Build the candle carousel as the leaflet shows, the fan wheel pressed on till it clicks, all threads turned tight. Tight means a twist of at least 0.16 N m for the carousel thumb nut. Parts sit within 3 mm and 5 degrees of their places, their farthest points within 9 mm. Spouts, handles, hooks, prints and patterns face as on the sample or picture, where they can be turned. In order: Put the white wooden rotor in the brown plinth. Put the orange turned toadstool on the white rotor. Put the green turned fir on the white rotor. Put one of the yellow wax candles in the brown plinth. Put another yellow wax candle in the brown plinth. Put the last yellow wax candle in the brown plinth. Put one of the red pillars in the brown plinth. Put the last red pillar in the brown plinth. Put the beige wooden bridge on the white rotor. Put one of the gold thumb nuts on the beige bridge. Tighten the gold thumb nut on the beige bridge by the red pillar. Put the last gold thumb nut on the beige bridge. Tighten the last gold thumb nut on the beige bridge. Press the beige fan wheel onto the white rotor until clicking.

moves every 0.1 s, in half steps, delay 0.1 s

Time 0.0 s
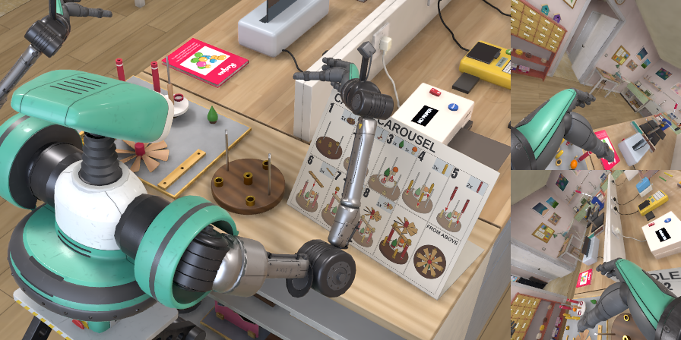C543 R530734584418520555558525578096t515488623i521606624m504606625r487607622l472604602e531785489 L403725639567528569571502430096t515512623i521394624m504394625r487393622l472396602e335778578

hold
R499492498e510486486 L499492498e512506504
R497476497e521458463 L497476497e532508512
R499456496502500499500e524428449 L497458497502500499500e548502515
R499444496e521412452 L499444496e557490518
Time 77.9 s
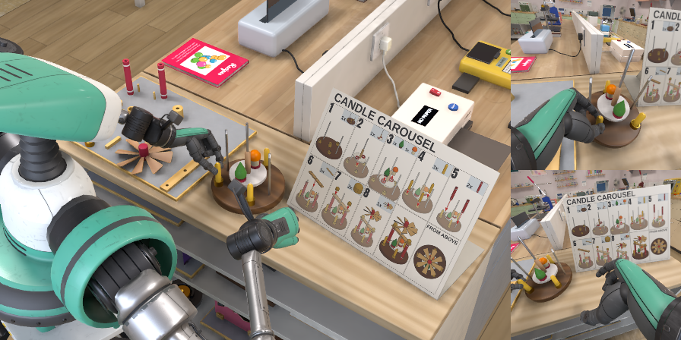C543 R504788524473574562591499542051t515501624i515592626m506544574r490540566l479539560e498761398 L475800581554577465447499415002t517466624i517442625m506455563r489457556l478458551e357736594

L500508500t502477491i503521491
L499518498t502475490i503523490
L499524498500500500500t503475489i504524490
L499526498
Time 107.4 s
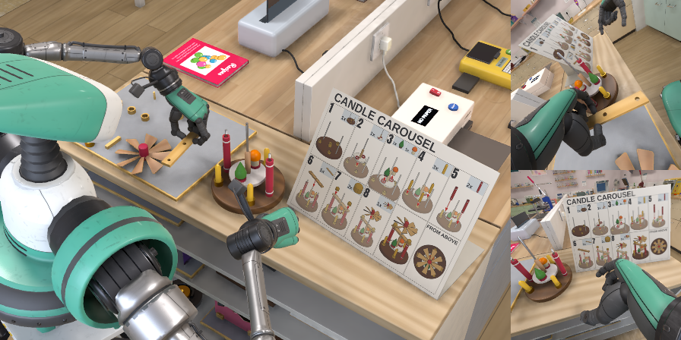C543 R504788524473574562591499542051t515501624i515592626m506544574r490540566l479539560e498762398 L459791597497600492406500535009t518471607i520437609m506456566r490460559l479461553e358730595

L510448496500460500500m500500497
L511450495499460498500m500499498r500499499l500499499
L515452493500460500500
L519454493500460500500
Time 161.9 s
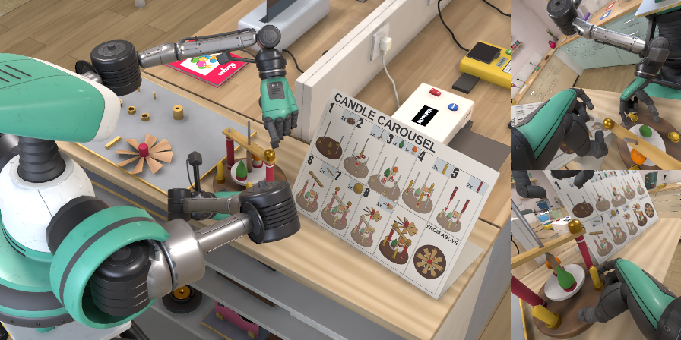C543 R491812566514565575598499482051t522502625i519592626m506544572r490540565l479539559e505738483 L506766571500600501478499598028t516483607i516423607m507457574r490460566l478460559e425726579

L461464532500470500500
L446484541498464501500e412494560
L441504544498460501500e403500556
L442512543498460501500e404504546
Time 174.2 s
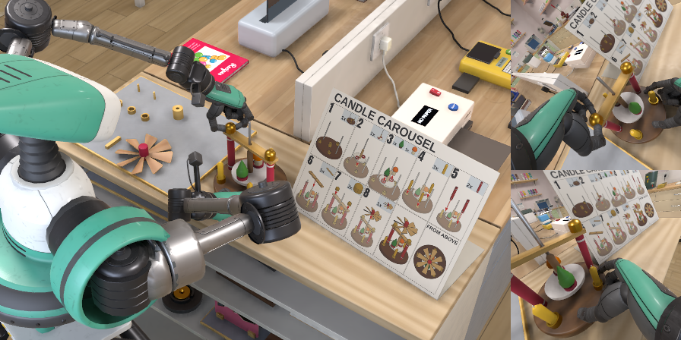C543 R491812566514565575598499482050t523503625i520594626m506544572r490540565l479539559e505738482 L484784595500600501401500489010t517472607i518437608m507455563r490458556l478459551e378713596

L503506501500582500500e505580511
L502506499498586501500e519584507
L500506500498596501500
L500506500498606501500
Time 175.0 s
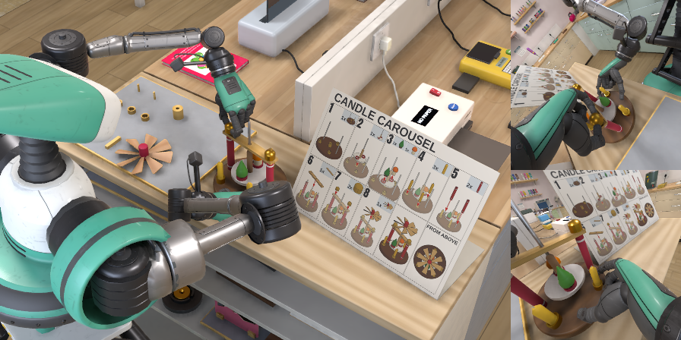C543 R491812566514565575598499482050t523503625i520593626m506544572r490540565l479539559e505738482 L484784594501600501467500594010t516471607i519437608m507455563r490457556l478459551e401732593

L500506500501612502500e623492440
L500506500501592502500
L499504503499552503500
L499504503
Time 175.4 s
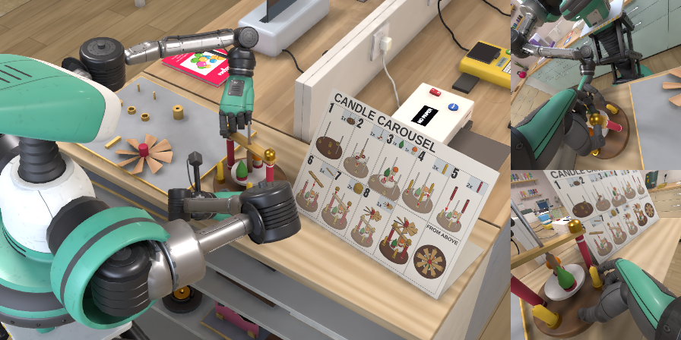C543 R491812566514565575598499482051t523503625i520593626m506544572r490540565l479539559e505738483 L484784594501600501526499597010t517471607i519437608m507455563r490457556l478459551e420731583

hold
L499504503500500500500
hold
hold
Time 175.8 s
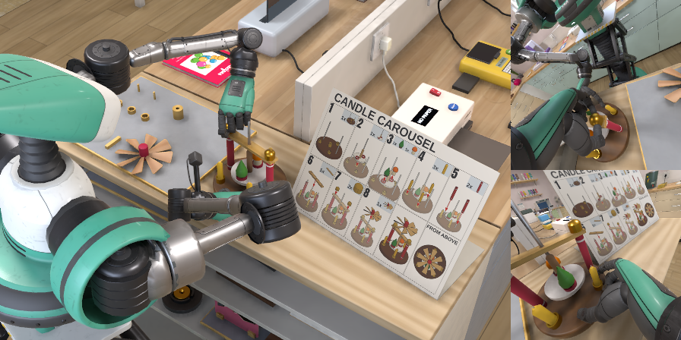C543 R491812566514565575598499482051t523503625i520593626m506544572r490540565l479539559e505738482 L484784594501600500527499596010t516471607i519437608m507455563r490457556l478459551e420731583

L502504503500496500500t501492497i501511495
L502504503500492500500t500497499i500504499
L502504503500484500500t500501500i500499500
L504502502501472502500
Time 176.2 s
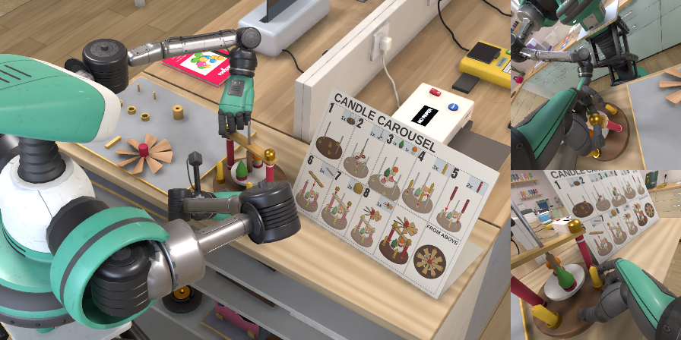C543 R491812566514565575598499482051t523503625i520593626m506544572r490540565l479539559e505738483 L484784594501600501522499598011t516472607i519437609m507455563r490457556l478459551e418731584

L505502504500440500500t500502500i500498500e437496539
L505502504500410500500t500503500i500498500
L501502506500390500500t499506500i499494500m500500501r500500501l500500501
L500500504499384498500t500506499i499494499m500501505r500502504l500500503e377492544
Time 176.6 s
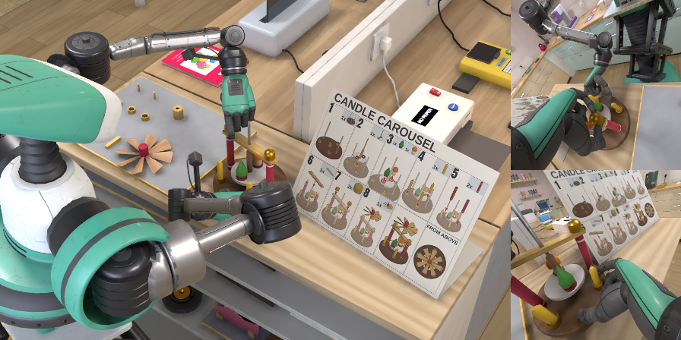C543 R491812566514565575598499482051t523502625i520593626m506544572r490540565l479539559e505738482 L484784595499600502469498595016t516475607i519433609m507455563r490457556l478459551e403731593

L500498504499384498500t500502499i498496499m500500506r500503505l500501503
L500498504498386497500t501499499m500500506r500502506l501502506
L502500503498394497500t501498500m499500506l500501503e419472511
L502500503499402498500l500500503
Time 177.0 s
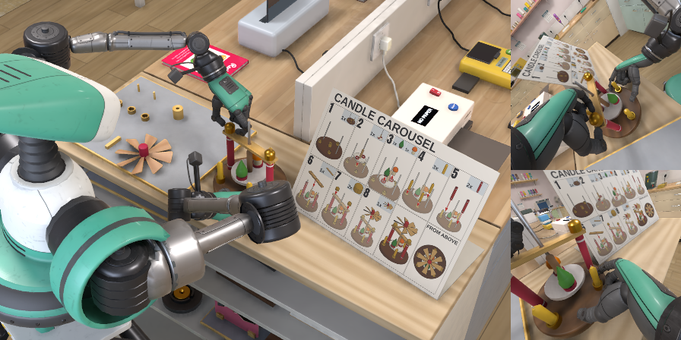C543 R491812566514565575598499482051t523503625i520593626m506544572r490540565l479539559e505738482 L484784595500600501415499553020t516477606i517429608m507455569r490460562l479460556e386729597

L501500502501408497500m500501504r500500502l500500502
L501502502499412498500r500500502
L501502502500414500500r500500502
L501500502500412500500r500500502l500500501
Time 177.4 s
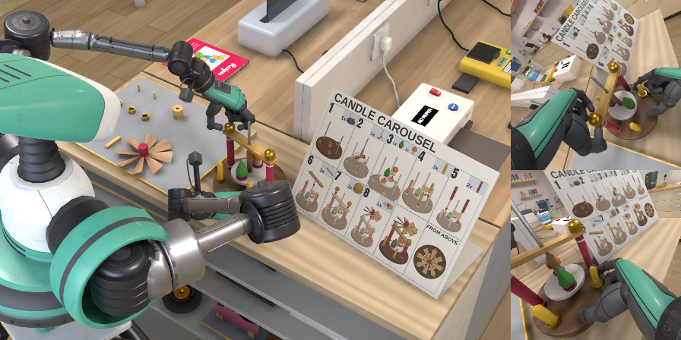C543 R491812566514565575598499482051t523503625i520593626m506544572r490540565l479539559e505738483 L483784595500600500401500486019t517477607i517429608m506457574r490460564l478460558e376721597

L501500502500408500500
L502500503500402500500
L502502503501392502500l501501501
L501502502501386502500e589486487
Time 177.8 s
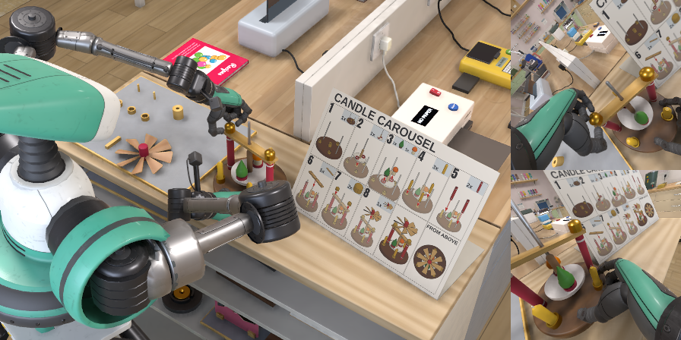C543 R491812566514565575598499482051t523503625i520593626m506544572r490540565l479539559e505738483 L483784595501600500431501428019t517477607i517429608m507457574r490460566l478460559e383719596

L501502502501384502500
L501500502501384502500
L502500499501384502500e599508469
L502502499499384503500
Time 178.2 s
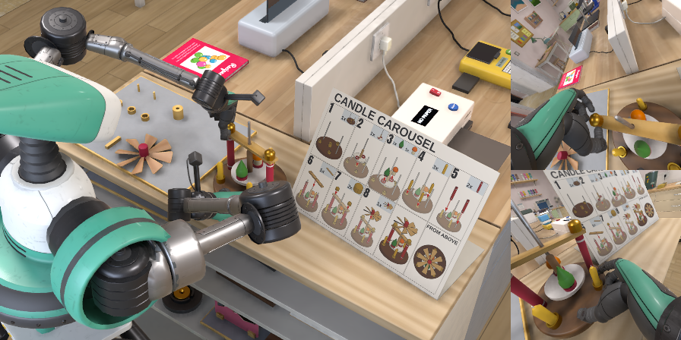C543 R491812566514565575598499482051t523503625i520593626m506544572r490540565l479539559e505738483 L483784595502600501503501400019t517477606i517429608m507457574r490460566l479461560e402719592

L501502497499384503500e589512458
L501504497498384504500e589494449
L502504496499386503500e583474441
L505500497500406500500e569476447
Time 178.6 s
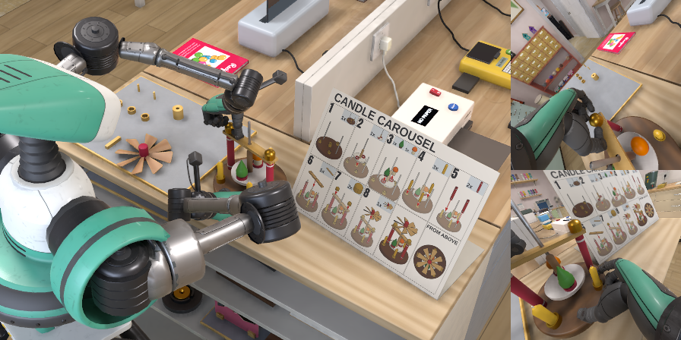C543 R491812566514565575598499482051t523503625i520593626m506544572r490540565l479539559e505739483 L482784594501600501573500432019t517477606i517429608m507457574r490460566l479461560e419718583

L504498500500448500500
L502498503498482501500
L499502503498498501500
hold
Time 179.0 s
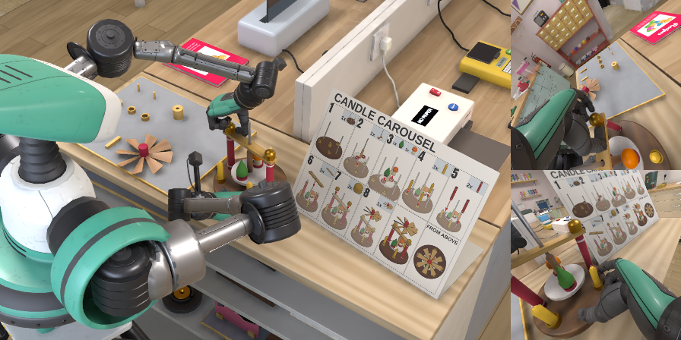C543 R491812566514565575598499482051t523503625i520593626m506544572r490540565l479539559e505738483 L483784594501600501587500451019t517477606i517429608m507457574r490460566l479461560e424717579

hold
L504502502500506500500t500498500i500502500
L502504503500510500500t501492500i501508500
L499502503500520500500t501489500i501509500
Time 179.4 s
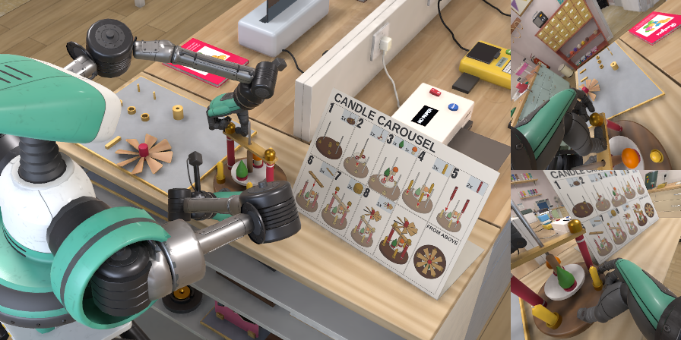C543 R491812566514565575598499482051t523503625i520593626m506544572r490540565l479539559e505738483 L483784594501600501586500449017t517476607i517430608m507457574r490460566l479461560e424717579

L499502503500534500500t500498499i500502499m500500499l500500499
L500502504500564500500t500496497i500502497m500500497r500500497l500500498e468474520
L501502506500592500500t500492495i501506495l501500497
L500500507500608500500m500500497r500500497e431460534
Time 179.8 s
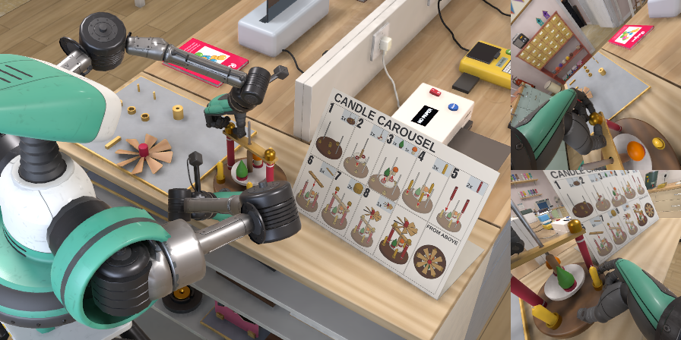C543 R491812566514565575598499482051t522502625i520593626m506544572r490540565l479539559e505738483 L483784594501600501558500419010t518471606i518435606m507457572r490460564l479461558e417712583

L499500506500612500500t501490496i502509497m500500497r500500497l501500497
L501500506500612500500m500500497r500500497e417472533
L501500506498612501500m500500497l500500498
L503502505500612500500t500489496i501509497m500500497r500500497l500500498
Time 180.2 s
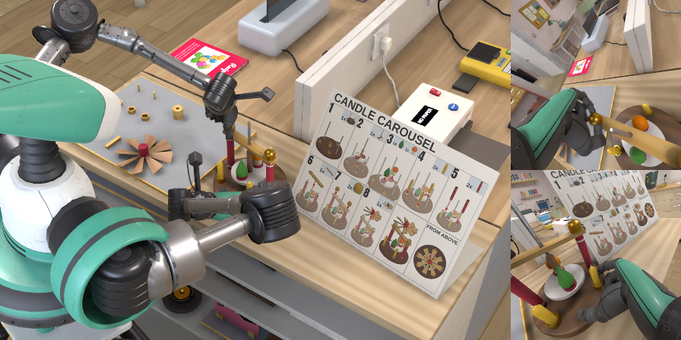C543 R491812566514565575598499482051t523503625i520593626m506544572r490540565l479539559e505738483 L483784595501600500485500401010t518471606i519436607m507456568r491460561l479461555e401707590

L503502505500612500500m500500497l500500498e403510530
Ri495498500 L505502504500612500500m500500497r499499497l500499498e404526527
L505502504498610501500
L505504504499602498500m500499498l500499499
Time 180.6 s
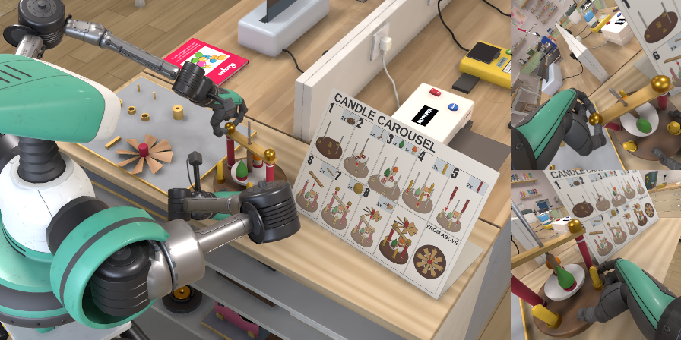C543 R491812566514565575598499482050t523503625i520593626m506544572r490540565l479539559e505738483 L483784595500600501420500439010t518471607i518436607m507456565r490460558l479460553e383711595

Rt492500500i495497500r500500499l500500499 L504504502499592498500
Rt492501500i495496500 L504502502499584498500m500499498r500499499l500499499
Rm500500499r500500498 L504502502498580501500
Rl501500499 L506502501498578501500e500556507
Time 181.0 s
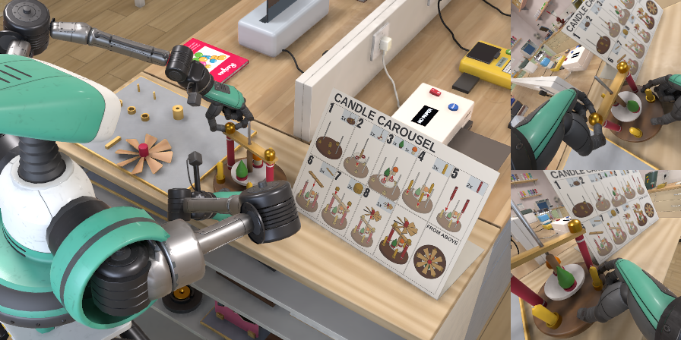C543 R491812566514565575598499482050t523503625i520593626m506544572r490540564l478539558e505738483 L483784595501600501401501488010t518471607i518436607m507455563r490459557l478459552e378714596

L506502501500582500500r500498499l500499499e513574509
Rm500500499 L504502502500592500500
Ri495497500 L504504502500600500500
L504504500500606500500
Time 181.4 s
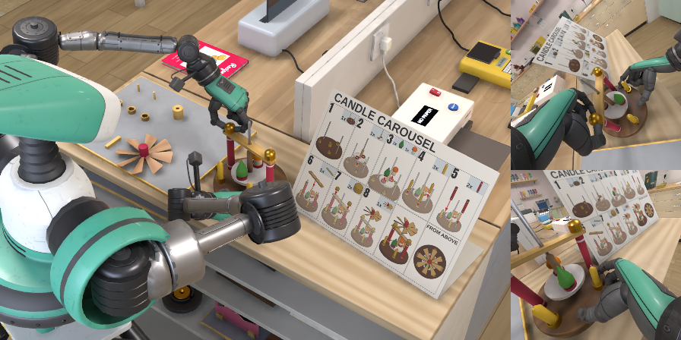C543 R491812566514565575598499482051t523503625i520593626m506544571r490540563l479539557e505738483 L484784595500600501415500553010t518471607i518436607m507455563r490457556l478458551e383728597

L504502500500610500500
Rm500500501 L504502500500614500500
Rt492500500 L503502498501614502500e624506457
Rr500500501 L503504498501614502500e629492442
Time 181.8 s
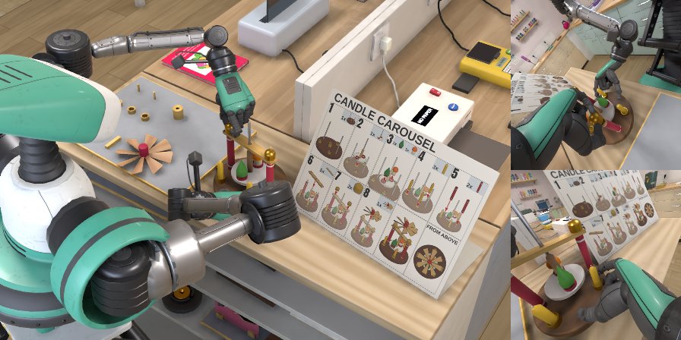C543 R491812566515565575598499482050t523503625i520593626m506544571r490540563l479539557e505738483 L484784595502600500476500597010t518471607i518436607m507455563r490457556l478458551e404732592

L502502499502600503500
Rt493501500 L502502499502562503500
hold
hold
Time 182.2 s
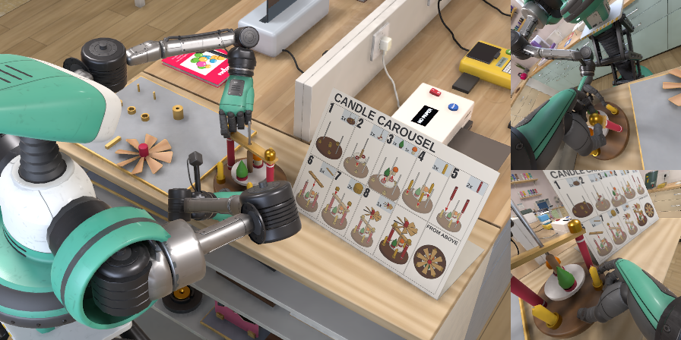C543 R491812566514565575598499482051t522503625i520593626m506544572r490540564l479539557e505738483 L484784594501600499522500598010t518471607i518436607m507455563r490457556l478458551e418731584

Rr500500499 L501502502503498501500t500490495
L501502502503492501500t500495498i501504498
Rt493500500 L504502502501484502500t500501500i500499500
Ri495497500 L504502502502472503500
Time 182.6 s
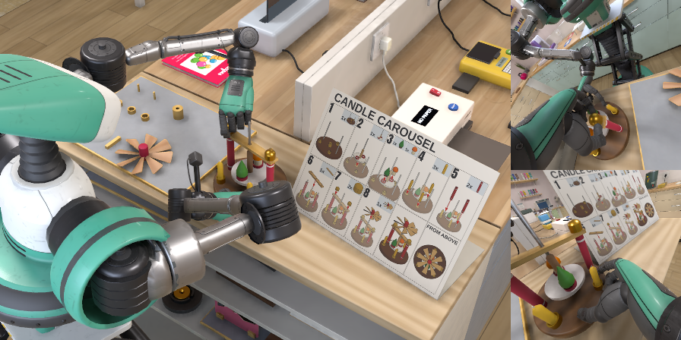C543 R491812566514565575598499482050t522503625i520593626m506544572r490540563l479539557e505738482 L484784594501600499517500599011t518471607i518436607m507455563r490457556l478458551e417731585

Rr500500501l500500501 L502502503504442502500t500502500i500498500e436494538
Ri495498500 L501502506503410501500t500503500i500497500
Rm500500501 L500502507500390500500t499504501i499496500
L500500507500384500500t499504500i499496500m500501505r500502504l501502504e379488541
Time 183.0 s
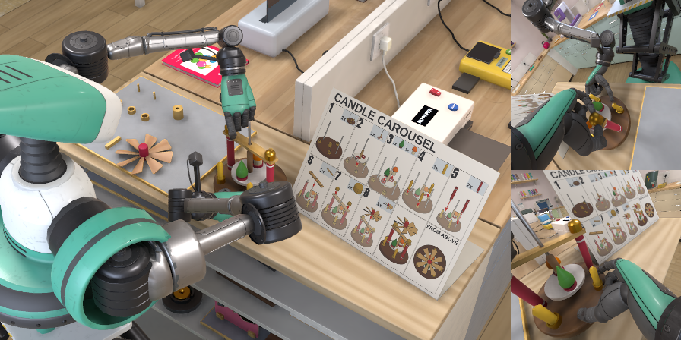C543 R491812566514565575598499482050t522503625i520593626m506544572r490540564l479539558e505738482 L484784594500600501474499597015t518474607i518433607m507455563r490457556l478458551e407731591

Ri496497500 L500500504500384500500m500501506r500501504l500501503
Rt493501500i496495500m500500499r500500499l500500499 L502500503500388500500m500499507r500502507l501502506e402470517
Rt493502500m500500498 L502502503501396497500t500500499i500499500m500500506l500501503
Rr500501498 L500500504501406497500m500500505r500500504l500500503e447456502
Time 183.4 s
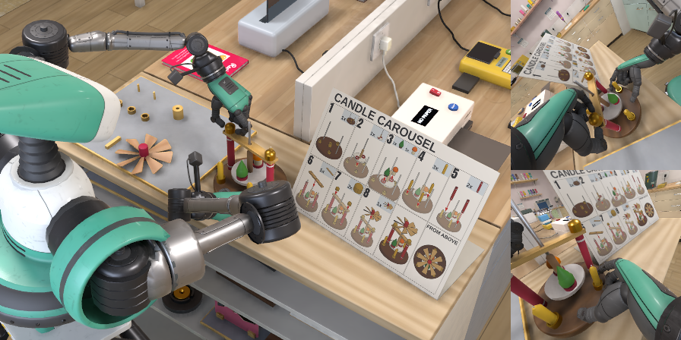C543 R491812566514565575598499482050t523503625i520593626m506544572r490540564l478539557e505738482 L484784595499600501410499543019t517477607i517430607m507455570r490459563l478460556e382726597

Rt492501500i495496500 L500500504501412497500m500501504r500500502l500500502
Ri495497500 L500502504500416500500r500500502
Rt492500500r500500501 L501502502500418500500
Rm500500501e498506501 L501502502500414500500r500500502l501500501e506496499
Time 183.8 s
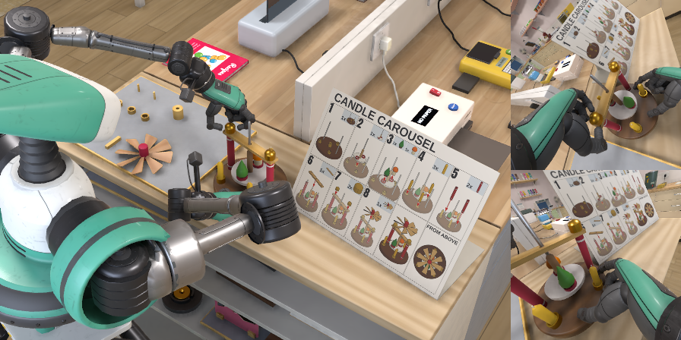C543 R491812566514565575598499482050t523503625i520593626m506544571r490541563l478539557e505738483 L483784595500600501401500486019t517477606i517429607m507456574r490459565l478460558e377718597

Rl501500501 L501502502500404500500
Ri495498500 L502502503500396500500
Rm500500501r500500501 L502500503500390500500
Rt492499500 L501500502500388500500
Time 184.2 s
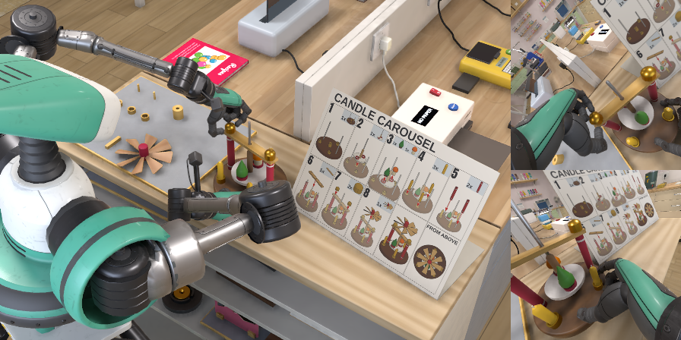C543 R491812566514565575598499482050t523503625i520593626m506544572r490541564l479539558e505738483 L483784595501600500425501433019t517477606i517429607m507456574r490459566l479460559e381718597

L501500502501386502500e594492481
L502502499501386502500l500501501
Rt492500500i495497500 L502502499501384502500e604498466
Rt492501500i495496500 L502504499499384503500
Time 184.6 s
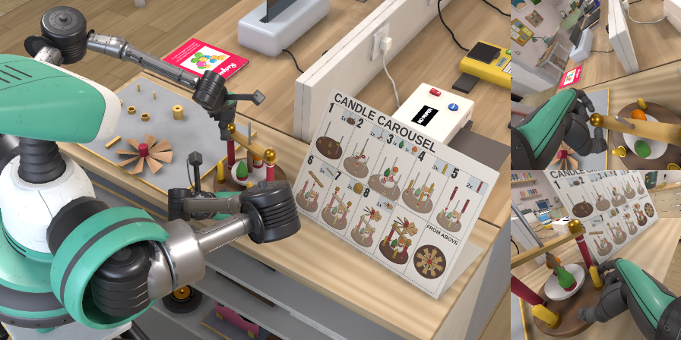C543 R491812566514565575598499482050t523503625i520593626m506544572r490541564l479539558e505738483 L483784595502600501504500400019t517477606i517429607m507456574r490459566l479461560e402718592

Rt492502500i495495500m500500499r500500499l500500499 L502500499499386503500e589512458
Rm500500498r500500498 L501502497498386504500e585502451
Rl500501498 L501502497499386503500e580480443
Ri496496500m500500498 L503502498499406503500e566480447
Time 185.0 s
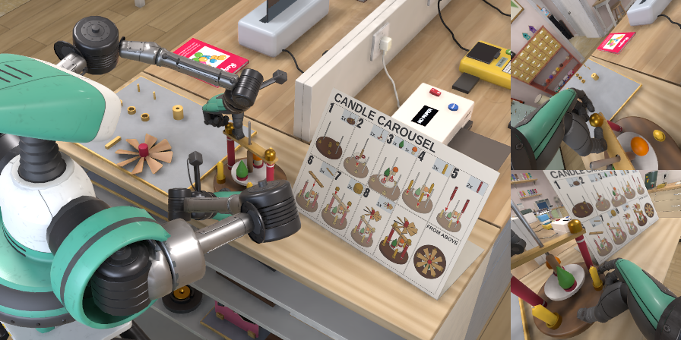C543 R491812566514565575598499482050t523503625i520593626m506544571r490541563l479539557e505738483 L482784594501600501574500432019t517477606i517429607m507456574r490459566l479461560e419718582

Rt492501500i495497500m500500499 L504498500500448500500
hold
Rm500500501r500500501l500499501
Rt492500500i495498500m500500502
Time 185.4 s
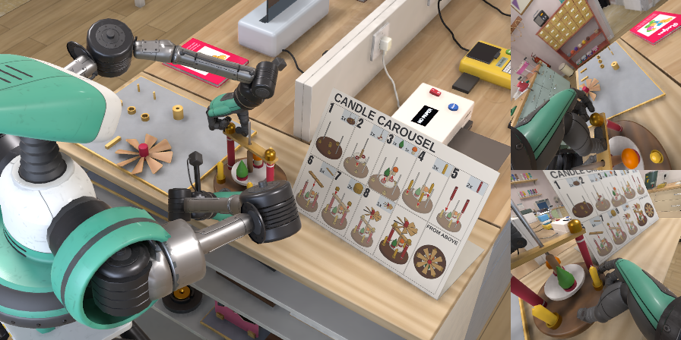C543 R491812566514565575598499482051t523503625i520593626m506544570r490541562l479540556e505738483 L483784594501600501587500451019t517477606i517429607m507456574r490459566l479461560e424716579

Lt500498500i500502500
Rr500500501l500500501 L504504502500504500500t501492500i501507500
Rm500500501 L502504503500508500500t500488500i501512500
Rt492501500i495496500 L500502504500518500500t500491500i501507500
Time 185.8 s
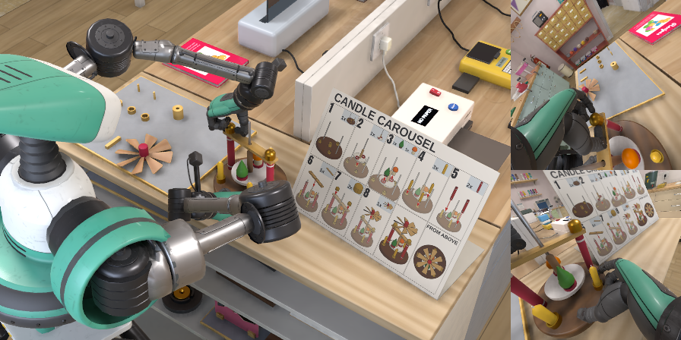C543 R491812566514565575598499482050t523503625i520593626m506544572r490541563l478539557e505738483 L483784594501600501586500450013t517473606i517433608m507456574r490459566l479461560e424716579

Rt492502500m500500499l501500500 L500502504498532501500t500501499i500499499r500500499l500499499
Rr500500499l501500499 L500502504498562501500t501497497i501503496m500500497r500500497l500500498e470474519
Rm500500498 L501502506500590500500t501493496i502507495l501500497
L499500506500606500500t500493497i501506497m500500497r500500497l501500497e433458533
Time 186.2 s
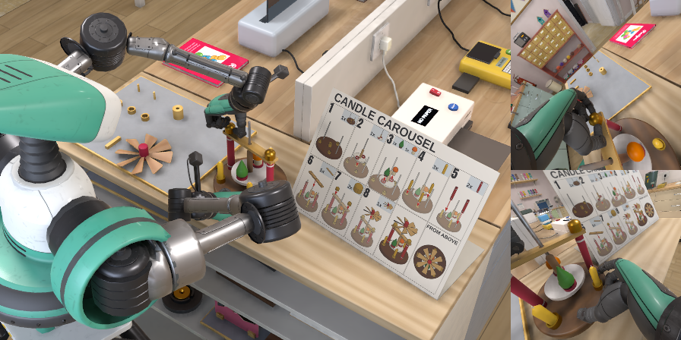C543 R491812566514565575598499482051t523503625i520593626m506544571r490541563l479539557e505738483 L483784594501600500567500425011t518472606i518436606m507456573r490459565l479461559e420714581

Rt493501500 L499502506500610500500t500493497i501506497m500500497r500500497
Ri495497500 L501502506500612500500m500500497r500500497l501500497
Rm500500501 L501502506500612500500t500489496i502510497m500500497r500500497l500500498e411486535
Ri495498500 L501502506500612500500m500500497r500500497l500500498
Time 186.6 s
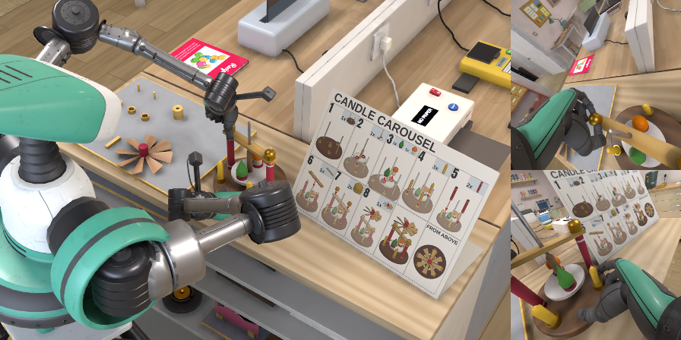C543 R491812566514565575598499482051t523503625i520593626m506544570r490541563l479539557e505738483 L483784595501600501487501401010t518471606i518436607m507456568r490460561l479461555e401707590

Rt492500500r500500501l500500501 L503502505500612500500t500490496m500500497l500500498
Rm500500501 L505504504497612499500i501510496m500500497r500499497l500499498
Rm500500501 L505504504497610499500
Rt492500500 L504504502500602500500m500499498l500499499
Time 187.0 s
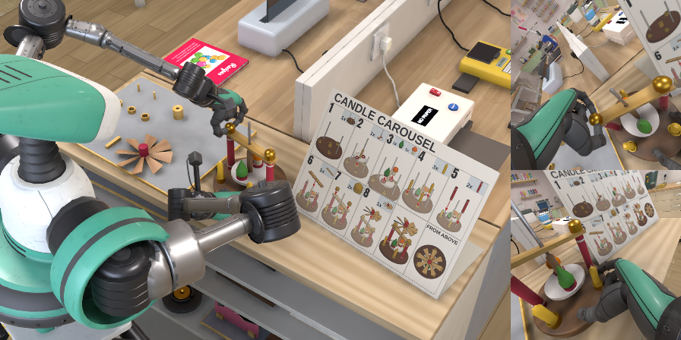C543 R491812566514565575598499482050t523503625i520593626m506544571r490541564l479539558e505738483 L483784595500600500428500431010t518471606i518436607m507456565r491459558l479460553e388709594

Rt492501500i495497500 L504504502500592500500m500499498r499499499l500499499
Ri495496500 L504504502497584499500
Rt492502500m500500499r500500499l500500499 L504504502497580499500
Re497508502 L506502501499578498500r500499499l500499499e496554509
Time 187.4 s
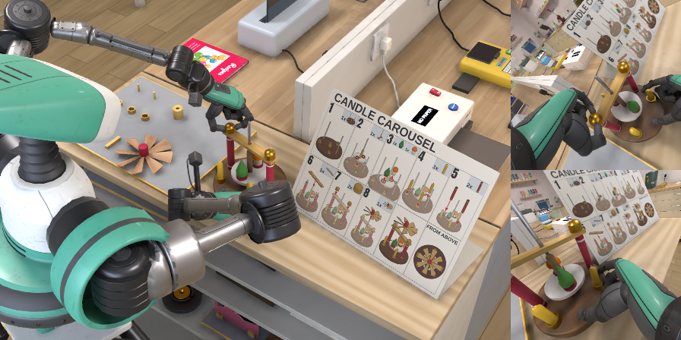C543 R491812566514565575598499482050t523503625i520593626m506544572r490541564l479539558e505738483 L483784595500600501400500494010t518471607i518436607m507455563r490458557l478459552e378715596

L506502501500580500500e508576509
Rt492501500m500500499 L504504502498590501500
Ri495497500 L504504502498600501500
Rt492500500m500500501 L504504500500606500500
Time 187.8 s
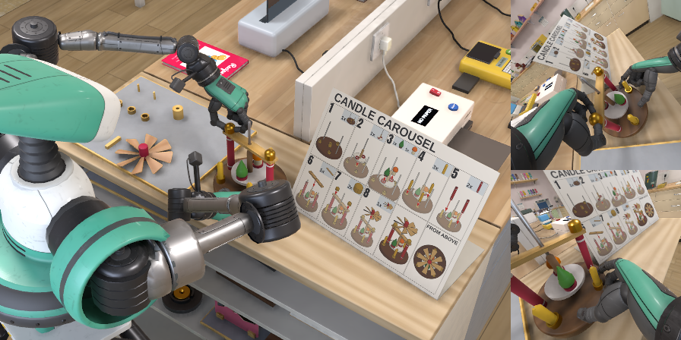C543 R491812566514565575598499482050t523503625i520593626m506544571r490541563l479539557e505738483 L484784595500600501410500544010t518471607i518436607m507455563r490457556l478458551e380725597

Rr500500501l500500501 L504504500500610500500
Ri495498500 L504504500500614500500
L503504498500614500500e624506460
Rm500500501 L502504499501614502500
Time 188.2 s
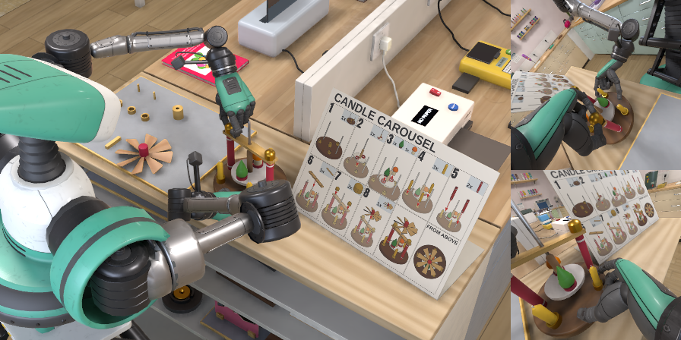C543 R491812566514565575598499482050t523503625i520593626m506544572r490541564l478539558e505738483 L484784595501600500465500594010t518471607i518436607m507455563r490457556l478458551e398732594

Ri495497500 L502502499502604503500e616490437
Rt492501500i495496500m500500499 L502502499502566503500
Rt492502500r500500499l501500499
Rt493503500i496495500m500500498
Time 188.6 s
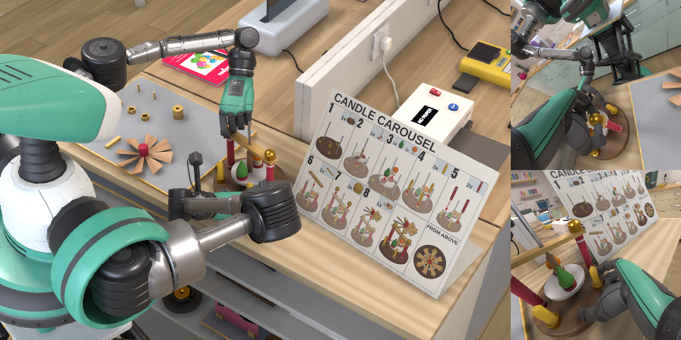C543 R491812566514565575598499482051t522503625i520593626m506544572r490541564l478539558e505738483 L484784594501600500522500598010t519471607i518436607m507455563r490457556l478458551e418731584

Rr500500498
Rt492501500i495496500m500500499 Li501509496
L503502501501498502500t500495498i501505498
Ri495497500m500500501r500500501 L502502503501494502500t500501500i501500500
